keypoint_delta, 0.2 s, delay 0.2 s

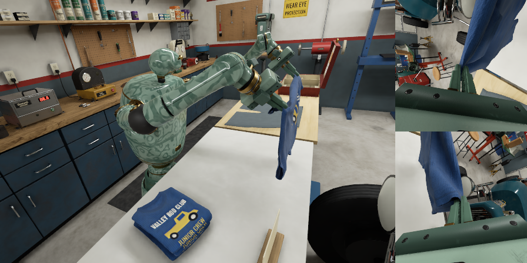R 239 226 578, 78 61 15, 62 -71 -34, 3. L 436 221 944, 62 70 -34, -62 71 34, 5. Base. Camera 631, -4 45 89, 100 8 0

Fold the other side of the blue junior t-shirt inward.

R489511506498500501493508503 L489510506499502501493510504 B500500500
